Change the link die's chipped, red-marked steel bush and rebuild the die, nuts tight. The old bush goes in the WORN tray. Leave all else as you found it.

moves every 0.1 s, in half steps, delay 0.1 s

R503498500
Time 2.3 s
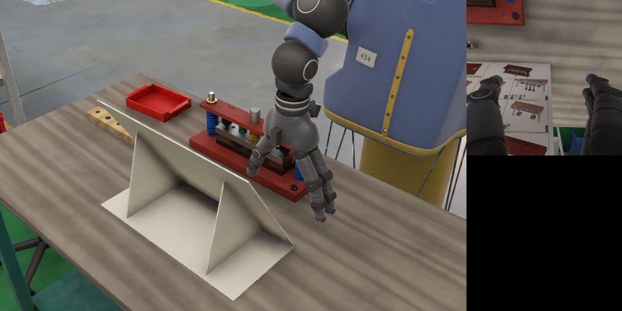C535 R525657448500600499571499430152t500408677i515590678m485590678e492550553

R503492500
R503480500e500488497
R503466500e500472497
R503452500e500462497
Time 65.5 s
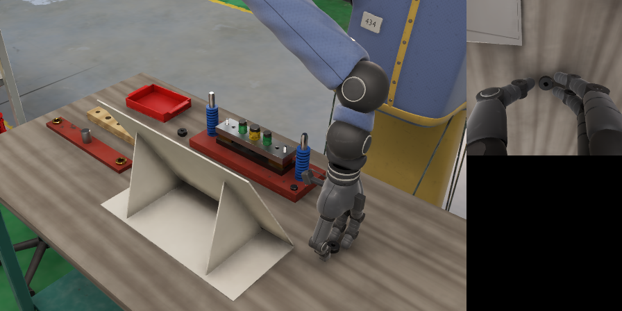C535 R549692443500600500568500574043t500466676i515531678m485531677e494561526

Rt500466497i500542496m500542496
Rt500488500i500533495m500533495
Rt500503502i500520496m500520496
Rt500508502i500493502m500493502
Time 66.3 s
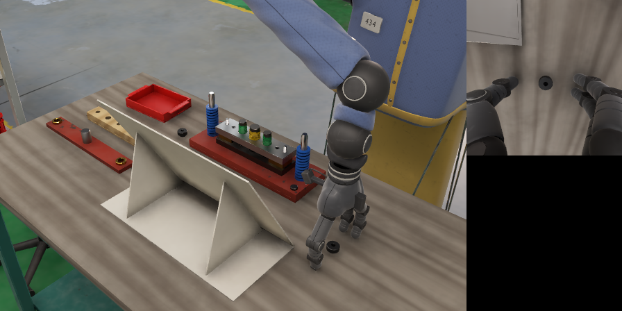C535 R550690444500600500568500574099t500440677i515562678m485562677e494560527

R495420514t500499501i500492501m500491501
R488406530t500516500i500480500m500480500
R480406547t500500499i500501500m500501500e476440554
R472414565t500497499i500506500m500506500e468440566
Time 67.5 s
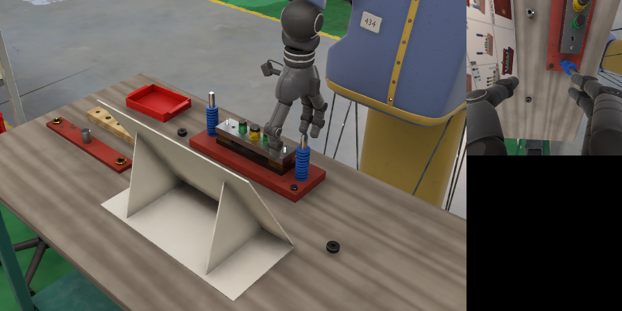C535 R530651486500600499568501574098t500439677i515559678m485559678e472533570

R455494603e455502598
R455504603e455510598
R455514603e455518598
R460530592e457528583
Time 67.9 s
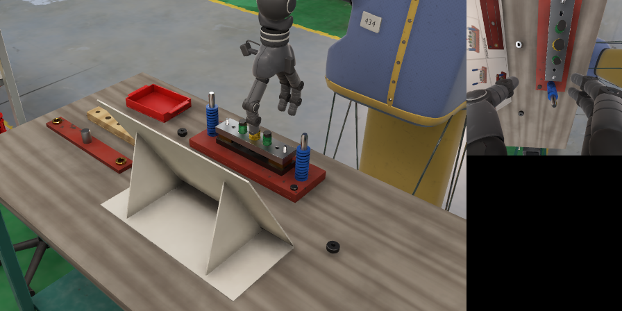C535 R519651509500600499568501574098t500439677i515559678m485559678e462533593

R467546579e462538563
R478552556e470538538
R490546529
R499528510
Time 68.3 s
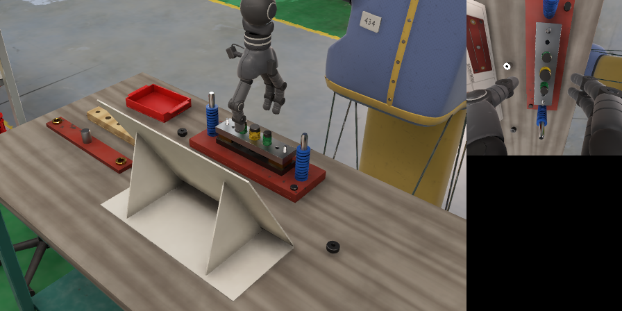C535 R512662524500600499568500574098t500439677i515559678m485559678e453541607

R503512503
hold
hold
hold
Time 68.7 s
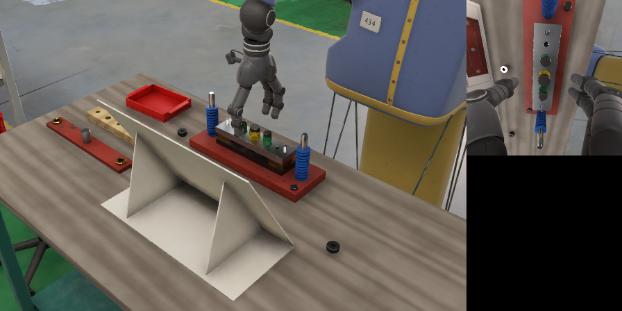C535 R512664524500600500568500574098t500439677i515559678m485559678e452542607

hold
R501512499t500510500i500492500m500492500
R501530499t500513500i500489500m500488500
R503544500t500512500i500489500m500488500
R503550500t500510500i500488500m500488500e488532483
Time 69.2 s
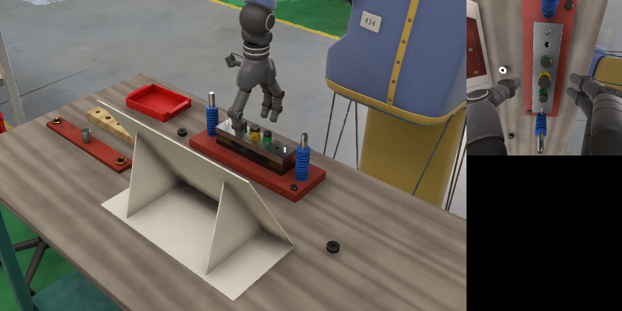C535 R512667524500600500568500574084t500447677i515554678m485553678e452544605

R501542501t500511500i500488500m500488500
R504528501t500511500i500488500m500488500
R504514501t500512500i500488500m500488500
Rt500503500i500497500m500498500
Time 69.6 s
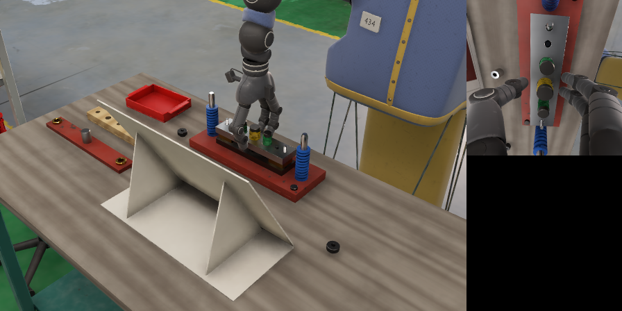C535 R512677524500600500568500574057t500460677i515540678m485539678e450549602

Rt500509497i500494498m500493498
Rt500522493i500484495m500483495
Rt500534487i500474492m500473492
Ri500474492m500473492
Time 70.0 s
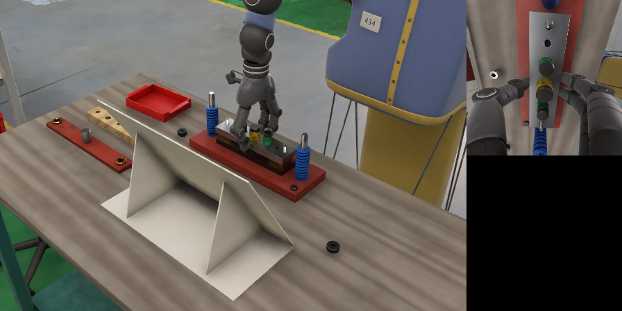C535 R512678524500600500568500574051t500463676i515537678m485536678e450550601

Rt500534487i500472492m500471492
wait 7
R503492500
R503488500
R503486500
R503482500
R503478500
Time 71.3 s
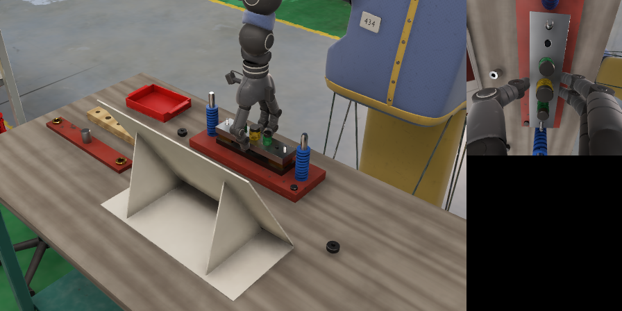C535 R512677524500600500568500574049t500464676i515536678m485536678e450550602

R503476500
R503474500
R503474500
R503466500
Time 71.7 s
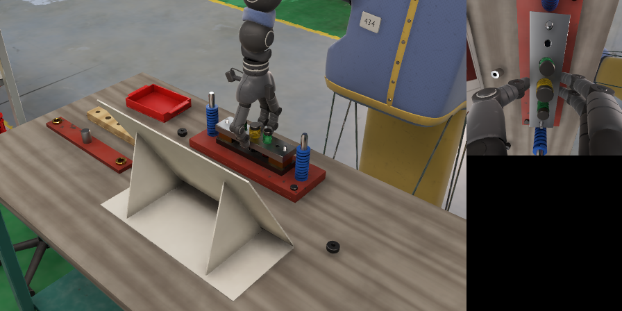C535 R512675524500600500568500574049t500464676i515536678m485536678e450549603

hold
hold
hold
hold
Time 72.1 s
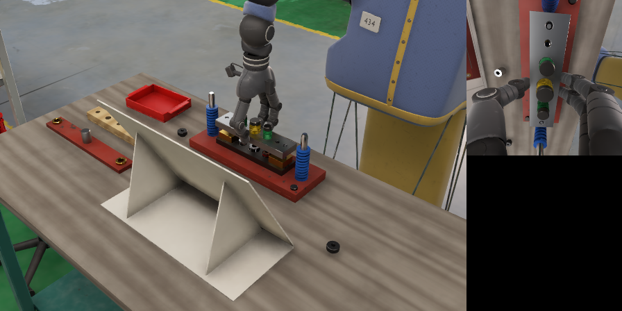C535 R512673524500600500568500574049t500464676i515536678m485536678e450547603

hold
hold
R503470500
R503450500e509480517
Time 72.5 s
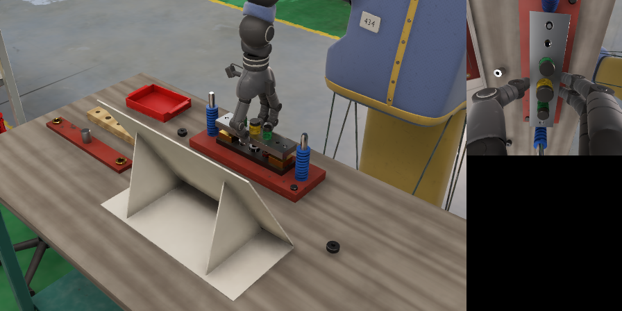C535 R512672524500600500568500574049t500464676i515536678m485536678e450547604

R503430497e515468522
R507418493e519460523
R511408477500502500500e526454511
R516406460e530452495
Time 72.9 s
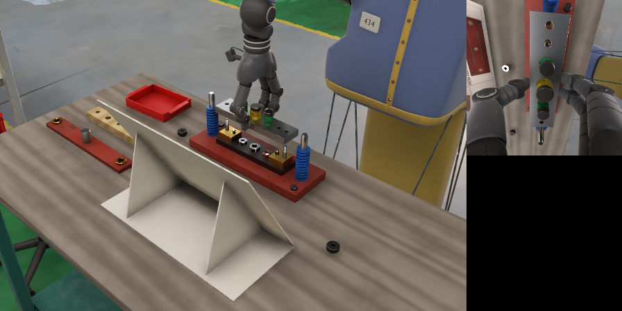C535 R513658522500600500568500573049t500464676i515536678m485536679e454538607

R525420436e536458462
R534440417e538470434
R542466405e539482415
R545486402e538494407
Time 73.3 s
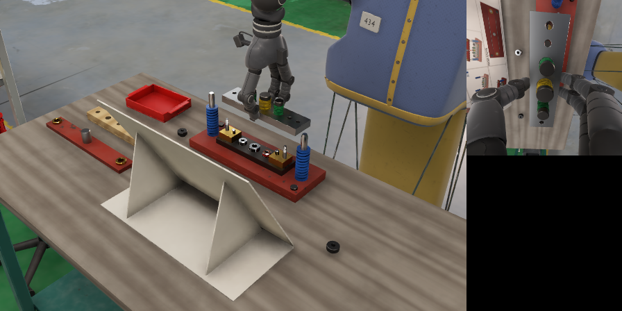C535 R518647508500600500568500573049t500464676i515536678m485536679e460532598

R547502404e537504403
R550514407e537514403
R554524411e537522403
R554532416e538526407
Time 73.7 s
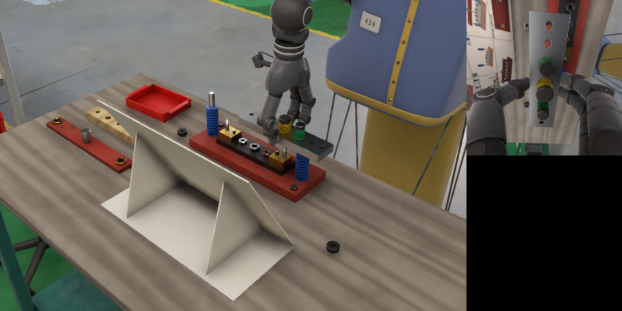C535 R528651487500600501568499573049t500464676i515536678m485536679e469533576

R557538422497498500500e538530410
R559544429e538536413
R562548434e538542415
R565554443e540544420
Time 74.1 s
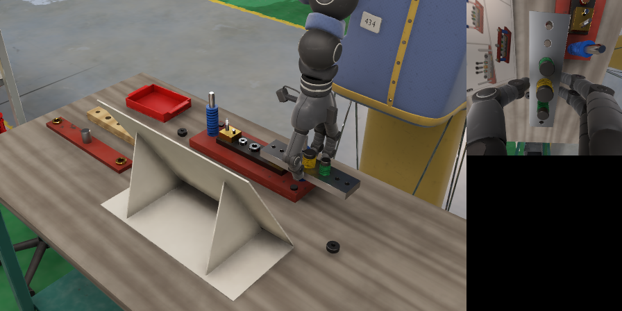C535 R540663471500600501568499574049t500464676i515536678m485536679e478539555

R569560455e540546425
R571562471e536548432
R575562491e531550441
R572558508e527546451
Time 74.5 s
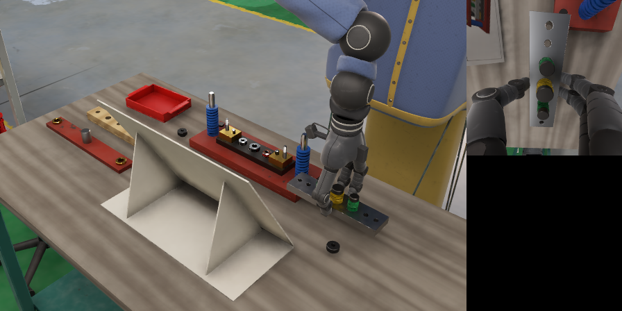C535 R554678462500600501568500574049t500464676i515536678m485536679e487549538

R562546522e515540467
R546532527e508528480
R525518520e501518490
R512510511e500514494
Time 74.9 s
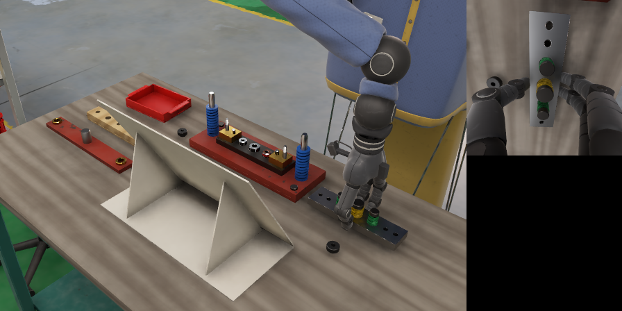C535 R566690465499600500568500574049t500464676i515536678m485536679e491558530

R503500503e499508499
Re500502500
R501494501
hold
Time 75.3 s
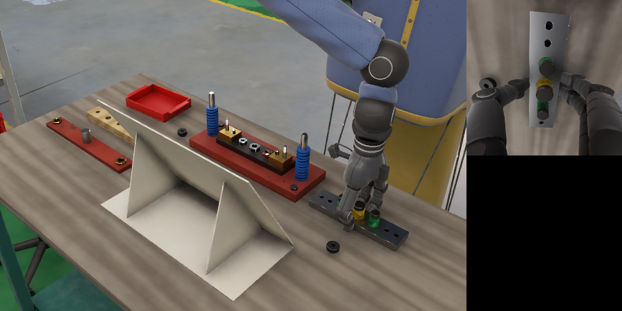C535 R567692466501600501568499574049t500464676i515536678m485535678e491560529

hold
R503506503t500527491i500479494m500479494
Rt500509498i500493499m500493499
Rt500499500i500501500m500501500
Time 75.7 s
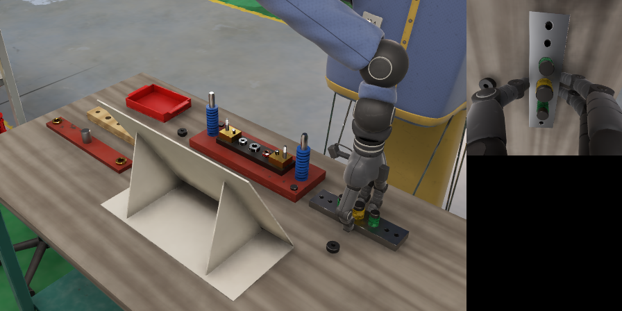C535 R567692466501600500568499574049t500463676i515536678m485535678e491560529

Rt500498500i500503500m500503500
R501506501t500498500i500504500m500504500
Rt500497500i500505501m500505501
Rt500488500i500514500m500514500
Rt500476500i500525500m500526500
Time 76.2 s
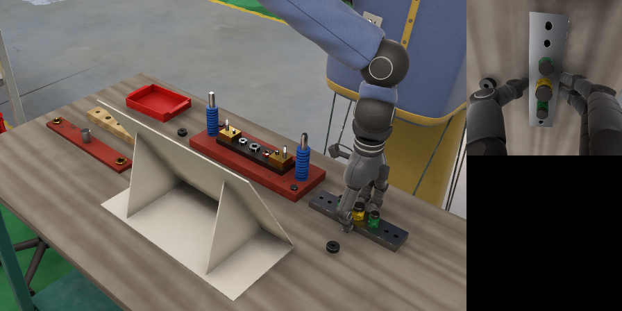C535 R567692466500600500568500574055t500460676i515538678m485537678e491560529

Rt500472499i500530499m500531499
Rt500477499i500526499m500527499
Rt500496500i500517498m500518498
Rt500505501m500509499
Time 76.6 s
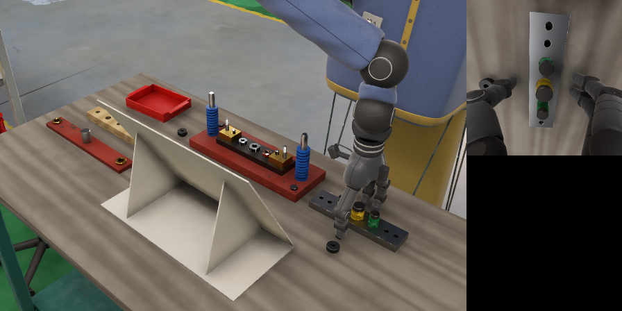C535 R567692466501600500568499574110t500433676i515565677m485565677e491560529

Rt500512501i500501500m500501500
Rt500525500i500482502m500481502
Rt500537497i500469502m500468502
Rt500538494i500466500m500465500
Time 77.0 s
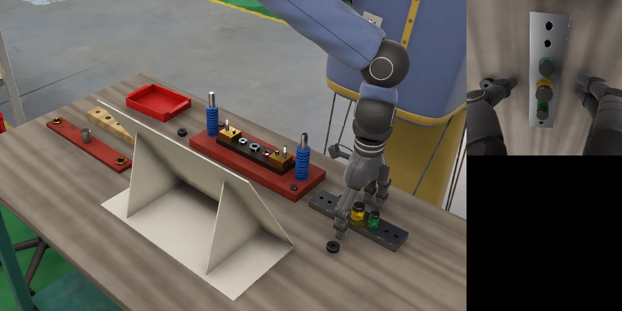C535 R567692466500600499568501574097t500446676i515565677m485565677e491559529

Rt500525495i500475499
Rt500476501i500512500m500511500
R503502503t500465502i500523501m500522501
R503488503t500464501i500525500m500525500
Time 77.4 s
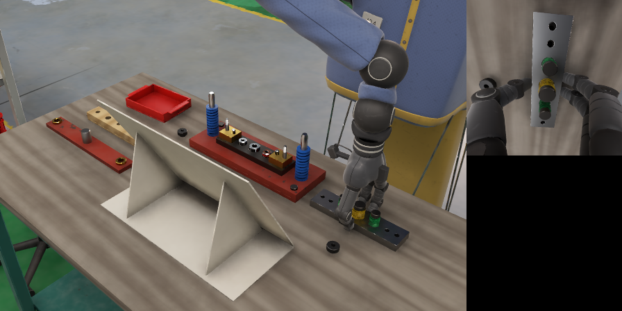C535 R566692466501600501568499574067t500457676i515546678m485546678e491560529

R503470503t500480499i500517499m500517499
R501448501t500500499i500503500m500503500e505464515
R500434503t500507500i500495500m500496500e502454521
R489420514t500508501m500493500e491450536
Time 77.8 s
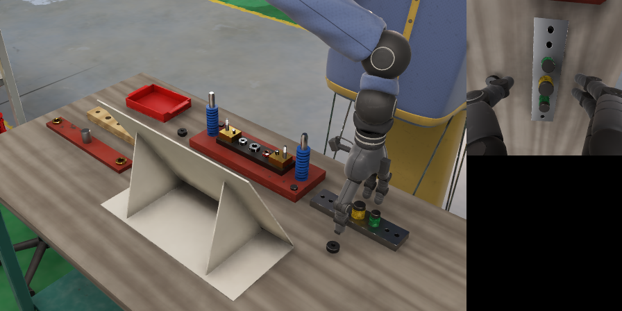C535 R566686466500600500568500574114t500431676i515567678m485567678e491555531

R477414528i500495500m500495500e477448550
R462422544e464452565
R448430555t500501500
R441442565
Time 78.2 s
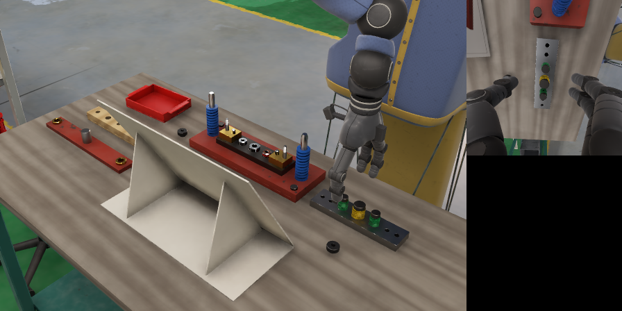C535 R561669472500600499568501574100t500438677i515560678m485560678e487543542

R437454570
R431464573e446478589
R431470573e450482591
R432478576e449490592
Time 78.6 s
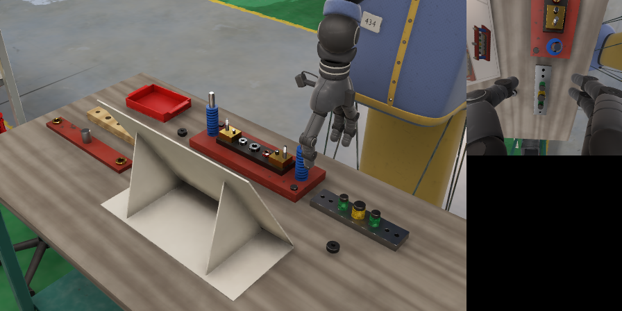C535 R545658489500600499568501574098t500439676i515560678m485560678e472536566

R432484576e450496593
R430490577e451502596
R432496576e453508596
R432504576e456514593
